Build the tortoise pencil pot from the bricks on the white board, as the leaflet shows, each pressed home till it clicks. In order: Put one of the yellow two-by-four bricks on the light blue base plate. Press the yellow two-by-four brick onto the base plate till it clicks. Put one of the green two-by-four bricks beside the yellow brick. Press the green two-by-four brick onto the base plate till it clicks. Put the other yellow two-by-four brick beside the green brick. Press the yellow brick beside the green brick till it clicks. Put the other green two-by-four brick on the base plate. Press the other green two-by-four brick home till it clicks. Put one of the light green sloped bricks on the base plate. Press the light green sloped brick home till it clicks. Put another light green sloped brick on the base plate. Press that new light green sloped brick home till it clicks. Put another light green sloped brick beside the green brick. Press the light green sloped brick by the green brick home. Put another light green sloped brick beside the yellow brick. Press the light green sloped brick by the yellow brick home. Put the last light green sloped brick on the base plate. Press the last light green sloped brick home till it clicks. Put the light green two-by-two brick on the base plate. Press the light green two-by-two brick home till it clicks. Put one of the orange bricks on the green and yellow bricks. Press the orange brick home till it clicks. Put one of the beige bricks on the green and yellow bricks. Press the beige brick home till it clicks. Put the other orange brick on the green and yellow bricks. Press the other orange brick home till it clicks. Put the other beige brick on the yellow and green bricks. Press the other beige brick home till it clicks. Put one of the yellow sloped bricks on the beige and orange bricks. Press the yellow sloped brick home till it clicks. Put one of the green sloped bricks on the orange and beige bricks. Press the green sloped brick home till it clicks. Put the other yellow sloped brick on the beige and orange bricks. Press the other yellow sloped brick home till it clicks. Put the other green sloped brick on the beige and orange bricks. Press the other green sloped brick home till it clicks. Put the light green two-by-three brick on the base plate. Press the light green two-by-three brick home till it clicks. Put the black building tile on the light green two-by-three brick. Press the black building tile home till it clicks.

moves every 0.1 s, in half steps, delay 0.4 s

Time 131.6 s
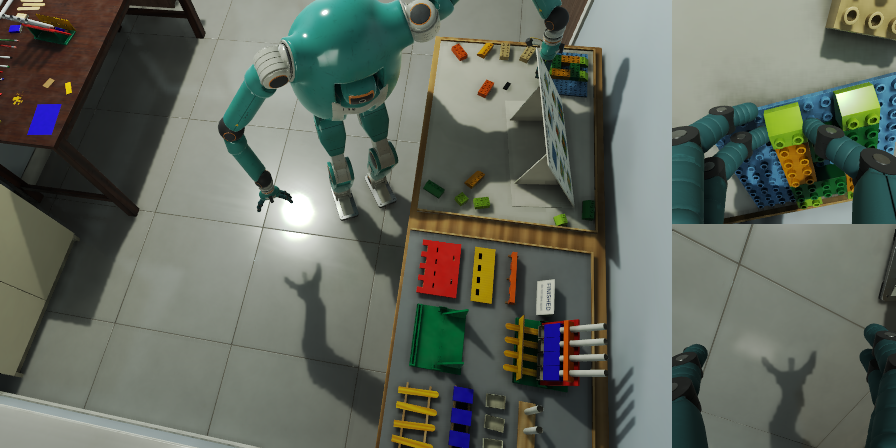C565 R384990499499600500595501531126t500425646i512574647m488574647e373859510 L654871558512599499551495586030t500524645i512471647m488482649e601766595

Lt500500501
Lt500496500
Lt500492499
Lt500488498
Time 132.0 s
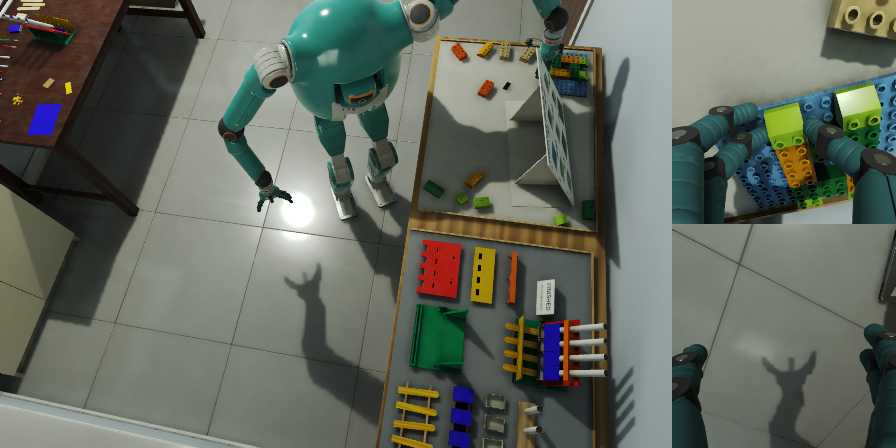C565 R384990499499600500595501531126t500425646i512574647m488574647e373859510 L653871558512599499551495586032t500525646i512471647m488483649e601766595

Lt500496499m500509497
L500504502t500499500m500503499
Lt500502500i500499500m500500499
Lt500503500i500497500m500498500
L498502502t500504500i500496500m500497500
L498496500t500505500i500495500m500496500
L496490499t500510499i500489500m500481498
